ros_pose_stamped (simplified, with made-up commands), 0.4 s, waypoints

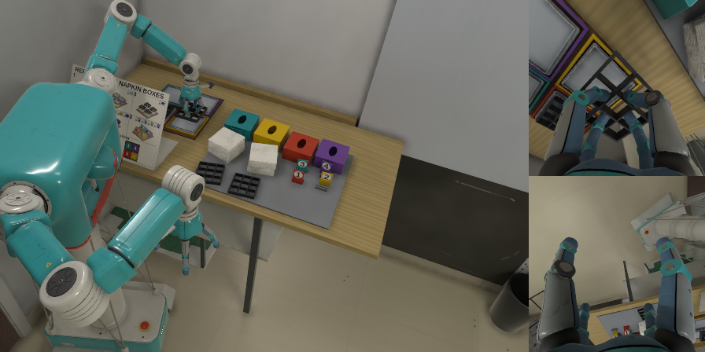R 417 -260 1136, 0 0 -100, -15 99 0, 126, tips 0 -73 124, 73 0 123, 0 73 123, -72 0 123. L 287 567 924, -1 0 -100, 96 -28 -1, 31, tips 0 21 124, 22 0 123, 0 -23 123, -23 0 123. Base. Camera 554 -893 2023, 3 71 -70, 99 5 9
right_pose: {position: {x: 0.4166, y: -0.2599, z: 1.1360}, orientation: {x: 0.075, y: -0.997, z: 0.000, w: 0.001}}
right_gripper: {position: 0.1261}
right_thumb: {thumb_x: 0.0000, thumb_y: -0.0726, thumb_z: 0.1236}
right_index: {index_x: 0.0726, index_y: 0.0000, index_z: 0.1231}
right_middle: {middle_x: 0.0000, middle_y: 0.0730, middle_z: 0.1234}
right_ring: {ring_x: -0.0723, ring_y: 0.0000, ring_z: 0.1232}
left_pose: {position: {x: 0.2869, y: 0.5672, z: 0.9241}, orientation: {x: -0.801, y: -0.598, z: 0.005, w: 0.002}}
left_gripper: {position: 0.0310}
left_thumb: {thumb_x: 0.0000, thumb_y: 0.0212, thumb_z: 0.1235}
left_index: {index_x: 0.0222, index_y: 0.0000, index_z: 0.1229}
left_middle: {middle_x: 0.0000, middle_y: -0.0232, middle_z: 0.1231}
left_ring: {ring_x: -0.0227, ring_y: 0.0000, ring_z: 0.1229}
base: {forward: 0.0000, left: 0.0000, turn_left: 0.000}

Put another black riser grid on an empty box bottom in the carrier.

right_pose: {position: {x: 0.4170, y: -0.2601, z: 1.1358}, orientation: {x: 0.075, y: -0.997, z: 0.001, w: 0.001}}
right_gripper: {position: 0.1257}
right_thumb: {thumb_x: 0.0000, thumb_y: -0.0725, thumb_z: 0.1236}
right_index: {index_x: 0.0721, index_y: 0.0000, index_z: 0.1232}
right_middle: {middle_x: 0.0000, middle_y: 0.0725, middle_z: 0.1236}
right_ring: {ring_x: -0.0720, ring_y: 0.0000, ring_z: 0.1234}
left_pose: {position: {x: 0.2606, y: 0.6005, z: 0.9242}, orientation: {x: -0.807, y: -0.591, z: 0.004, w: 0.006}}
left_gripper: {position: 0.0163}
left_thumb: {thumb_x: 0.0000, thumb_y: 0.0138, thumb_z: 0.1212}
left_index: {index_x: 0.0140, index_y: 0.0000, index_z: 0.1198}
left_middle: {middle_x: 0.0000, middle_y: -0.0130, middle_z: 0.1200}
left_ring: {ring_x: -0.0145, ring_y: 0.0000, ring_z: 0.1198}
